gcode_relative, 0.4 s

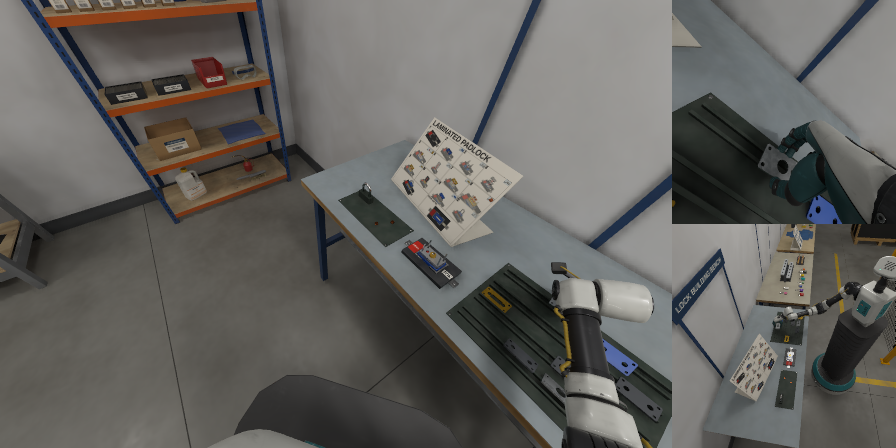R 526 -507 39, 0 0 -100, 80 -60 0, 35, tips 15 22 124, 23 72 125, 6 72 125, -10 42 57, -22 41 52. Base. Camera 70 16 691, 66 18 -73, 26 -96 0

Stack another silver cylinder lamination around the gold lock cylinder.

G91 G1 X-28.1 Y8.9 Z22.1 A-0.2 B0.0 C23.5 S20.2
